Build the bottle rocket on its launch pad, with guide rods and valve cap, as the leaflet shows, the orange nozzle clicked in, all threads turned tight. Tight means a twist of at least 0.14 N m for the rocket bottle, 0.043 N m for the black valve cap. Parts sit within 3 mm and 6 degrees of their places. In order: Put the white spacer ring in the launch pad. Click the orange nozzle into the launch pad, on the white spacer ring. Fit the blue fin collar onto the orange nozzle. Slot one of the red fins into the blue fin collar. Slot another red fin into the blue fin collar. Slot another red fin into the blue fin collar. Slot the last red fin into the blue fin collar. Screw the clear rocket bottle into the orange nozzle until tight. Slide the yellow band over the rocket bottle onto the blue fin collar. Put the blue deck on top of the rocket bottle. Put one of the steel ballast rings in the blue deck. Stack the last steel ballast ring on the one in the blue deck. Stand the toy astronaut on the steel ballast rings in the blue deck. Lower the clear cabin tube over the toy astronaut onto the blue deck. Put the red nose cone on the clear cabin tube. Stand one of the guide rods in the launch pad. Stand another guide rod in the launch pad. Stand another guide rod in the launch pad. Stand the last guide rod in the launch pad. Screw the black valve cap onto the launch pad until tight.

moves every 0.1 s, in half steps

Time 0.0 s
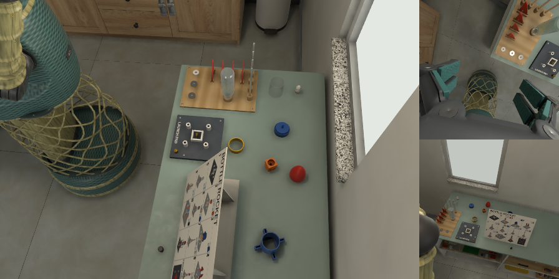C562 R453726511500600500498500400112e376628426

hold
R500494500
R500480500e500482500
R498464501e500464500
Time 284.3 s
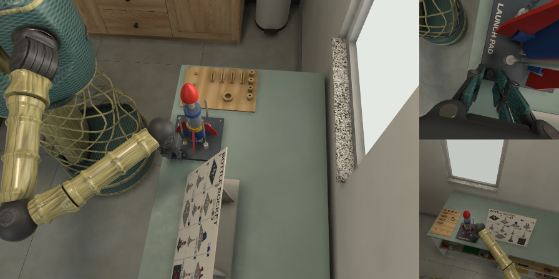C562 R452799395502599516599500489027e352740317

R509500501500440500483
R503498501500472500500
hold
R502498499499500498500
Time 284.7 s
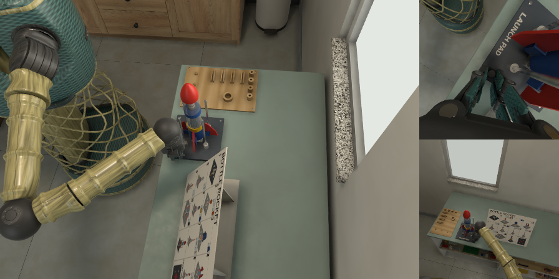C562 R453799395497599516598500518017e356737317

R500498500499518498500
R496498501499550498500
R492498502500576500500
R491498505500590500500
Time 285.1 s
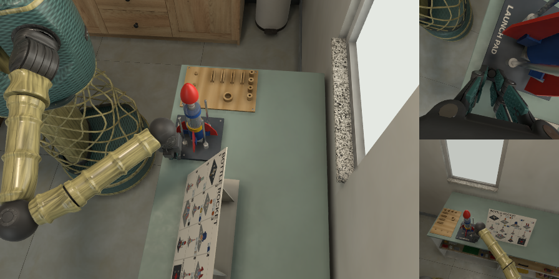C562 R451799395502599516599500487017e351740317

R491498505500596500500e472526503
R494498506500594500500e480522502
R494498508500594500500
R497498509500592500500
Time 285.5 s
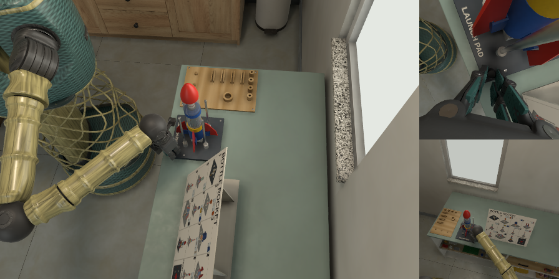C562 R449799396512599510568500426017e347744317

R497498511500592500500
R497498511500592500500
R499498511500590500500
R501498510503588501500
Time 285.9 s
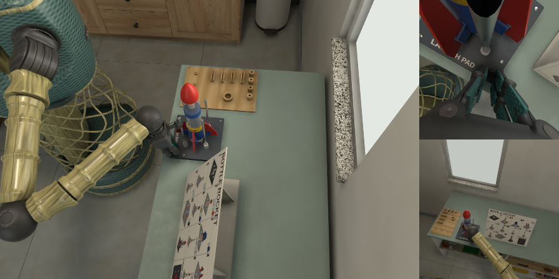C562 R448799399516599500507499400017e351741317

R502498512500586500500
R504498511500584500500
R503498510500574500500
R502498508502546499500
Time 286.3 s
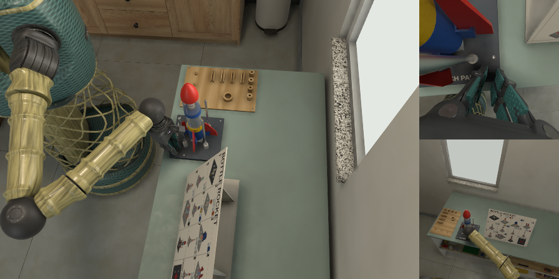C562 R449799401513599491448499414017e360735317

hold
hold
hold
R499498503
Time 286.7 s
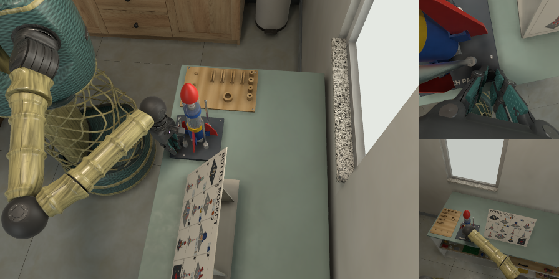C562 R449799401513599491442500418017e361734317

R499498503500496500510
R498498501500478500500
R497498497500456500500
R495500491500434500500
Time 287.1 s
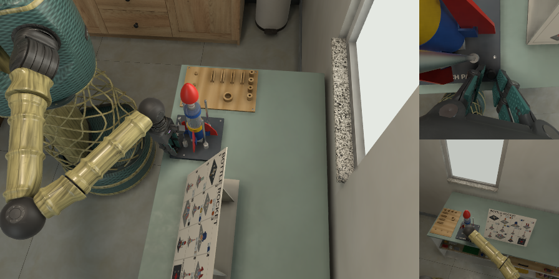C562 R449799400514599494463500407027e358736317

R496500489500420500500
R499500490500414500500
R501500491500414500500e465532501
R501500489500412500500e469528502
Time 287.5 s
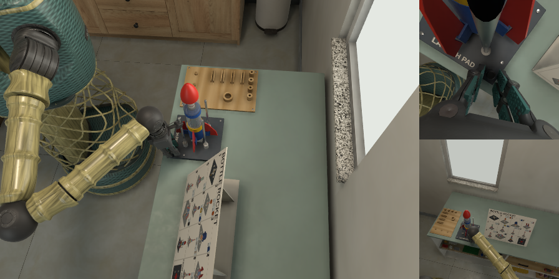C562 R449799398515599504526500404027e349743317

R503500489500412500500e479514501
R507500489500410500500
R508498493500408500500
R511498494499408498500
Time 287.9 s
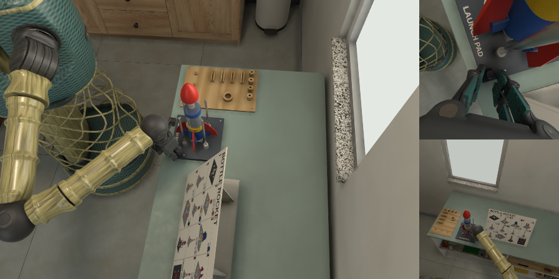C562 R450799396509599512582500442027e347744317

R511500494501406497500
R512500498500404500500
R515498499500402500500
R513498502500414500500
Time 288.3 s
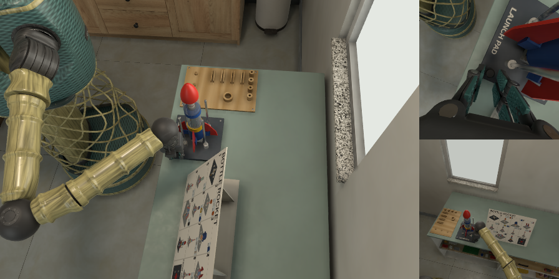C562 R453799395499599516599500511027e354738317

R507498502500434500483
R503498501499458498500
R501500502
hold
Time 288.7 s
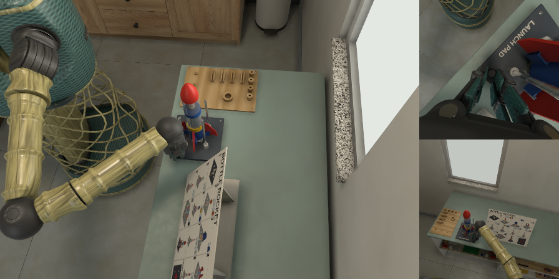C562 R453799395495599515593499536017e358735317

R503500501500500500500
R501500502500514500500
R498500501500536500500
R494500502500562500500
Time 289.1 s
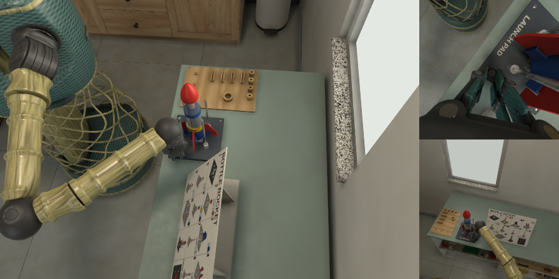C562 R453799395497599516598500519017e356736317

R490500503500586500500
R490500503499598498500
R492498507500600500500
R492498509500600500500e480524504
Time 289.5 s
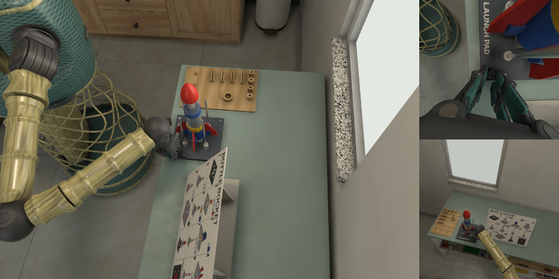C562 R450799396508599513588499452017e348742317

R494498508500596500500
R495498510500596500500
R497498509500594500500
R499498511501592502500
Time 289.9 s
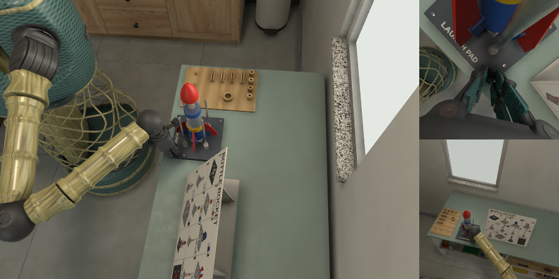C562 R448799398515599505536499407018e347744317

R499498511503590501500
R500498513500590500500
R502498512500590500500
R504498511500584500500
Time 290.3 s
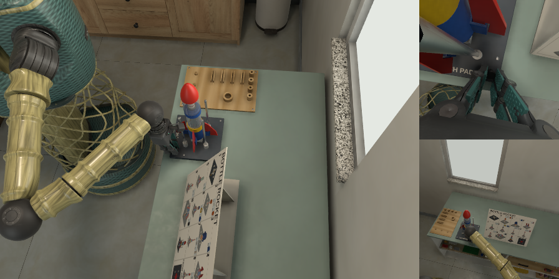C562 R449799400515599495470499405018e355739317

R503498510500570500500
R501498508502552499500
R500498506502526499500
hold
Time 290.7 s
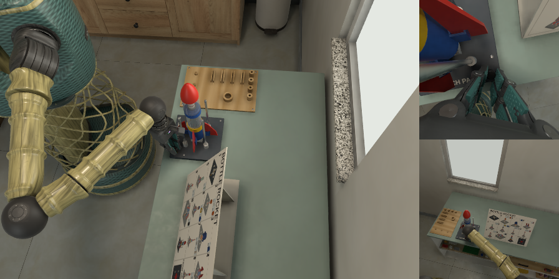C562 R449799401513599491443500418017e361734317

hold
R498498501500488500510
R498498501500472500500
R497498499500454500500
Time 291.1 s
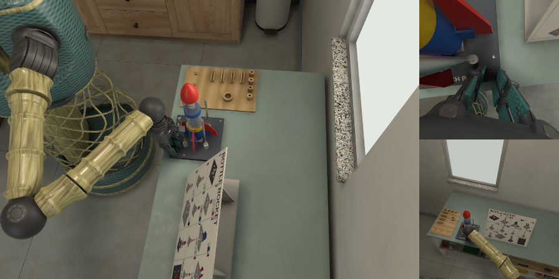C562 R449798401514599493455500411027e359735317

R498500494500440500500
R498500494500434500500
R498500494500438500500
R499500496500450500500
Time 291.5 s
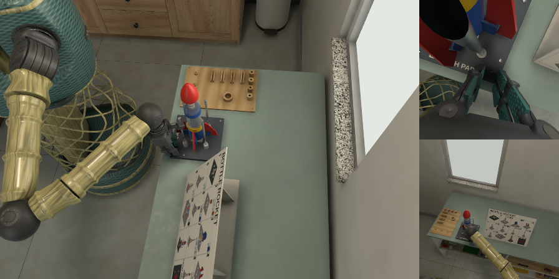C562 R449799400516599500500500400027e353740317

R499500498500464500473
R500498500500482500500
hold
R499498504502498499500
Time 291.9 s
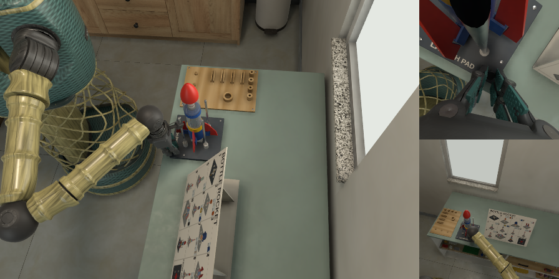C562 R449799399515599502512500401016e351741317

hold
hold
hold
hold
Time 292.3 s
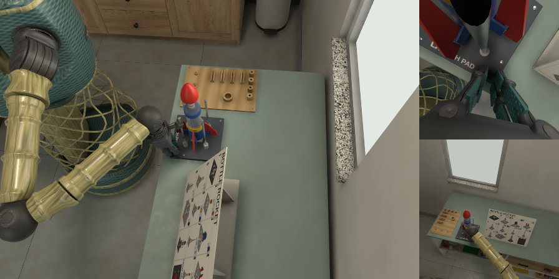C562 R449799399516599502512500401016e350741317

R498498507500512500500
R498498507500522500500
R498498507500526500500
R499498509500528500500
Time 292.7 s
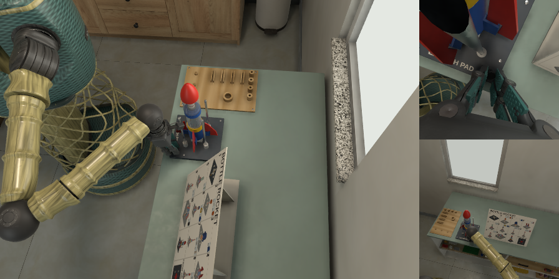C562 R449799399516599499497499400017e352740317

R499498503500492500500
R498498501
hold
hold
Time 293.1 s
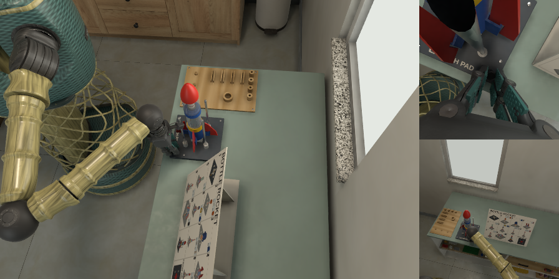C562 R449799399516599500503500400016e351740317

hold
R499498503500512500500
R499498504500524500500
R499498504500528500500
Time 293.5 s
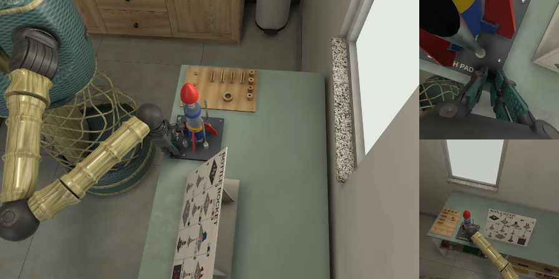C562 R449799399516599499495500400017e352740317

R499498504500530500500
R500498500500498500500
R500498500
hold
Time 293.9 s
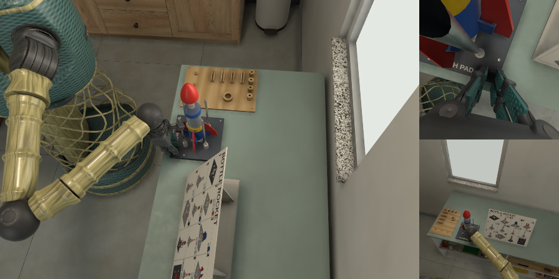C562 R449799399516599498491500400017e353739317

hold
hold
R500498500500500500513
hold
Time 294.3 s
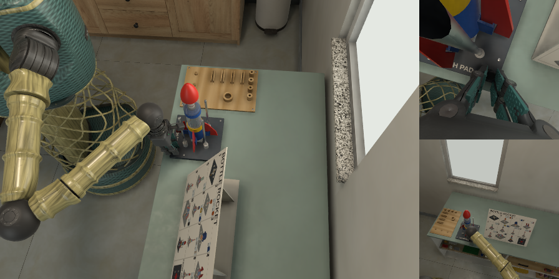C562 R449799399516599498491500400025e353739317

hold
R499500503
hold
R501488502
R500472500
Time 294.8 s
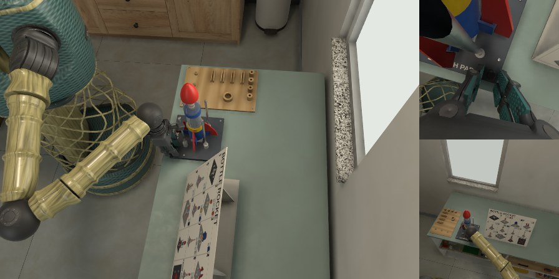C562 R449798399516599498491500400030e353739317

R497454499
R494440494
R481436475
R465440452
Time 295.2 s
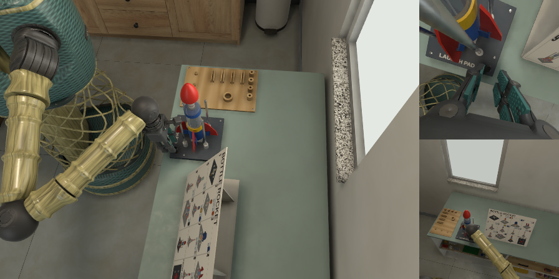C562 R447786397516599498491500400030e349743317

R452446436
R445452430
R449458433
R454462437e432526512
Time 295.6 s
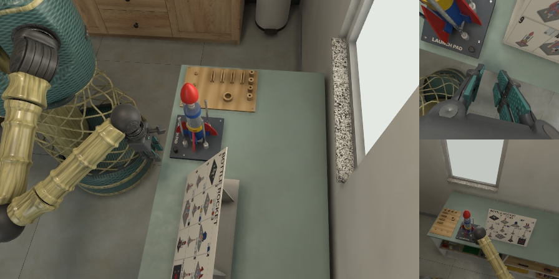C562 R436775382516599499491500400030e331757320

R465470450e447492505
R474480466e458478501
R486488483e477480499
hold
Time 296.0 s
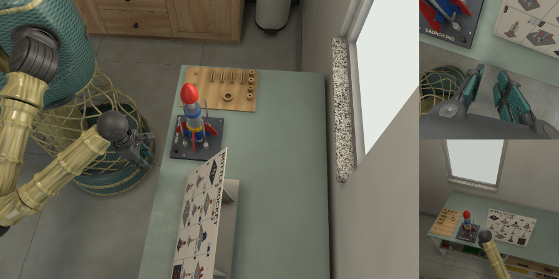C562 R430770374516599499491500400030e321755321

hold
hold
hold
hold
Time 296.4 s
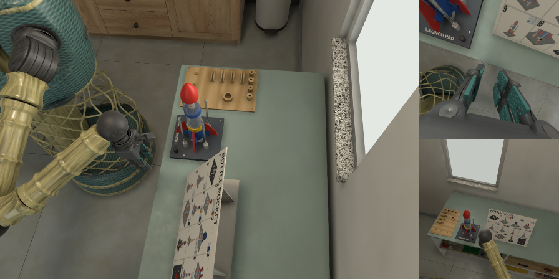C562 R430770374516599498491500400030e321754321

R500500500
hold
hold
hold
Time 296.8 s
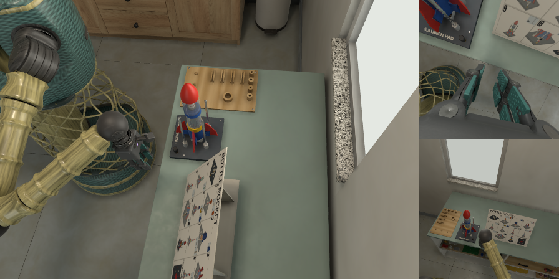C562 R430770374516599498491500400030e321754321

done
